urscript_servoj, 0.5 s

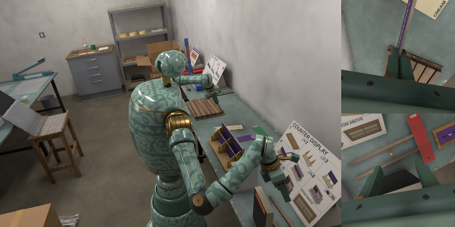R joints 1 59 29 122 105 -140 71, 381 -526 203, 30 -26 -92, -21 -96 21, 60. L joints 41 71 -36 127 93 -108 -9, 436 363 157, 35 10 -93, -94 1 -35, 3. Torso joints 340. Base. Camera -50 -1082 933, 9 87 -48, 98 -17 -13
servoj([0.0210, 1.0357, 0.5014, 2.1289, 1.8252, -2.4369, 1.2478]) # right
rq_move(116) # right
servoj([0.7208, 1.2458, -0.6274, 2.2215, 1.6295, -1.8889, -0.1643]) # left
rq_move(248) # left
set_torso([0.340])
set_base([0.000, 0.000, 0.0000])

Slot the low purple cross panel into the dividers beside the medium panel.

servoj([0.0208, 1.0359, 0.5032, 2.1288, 1.8268, -2.4370, 1.2473]) # right
servoj([0.9948, 0.9028, -0.8788, 2.3682, 1.8196, -2.2411, 0.4236]) # left
rq_move(255) # left
set_base([0.000, 0.000, -0.0001])
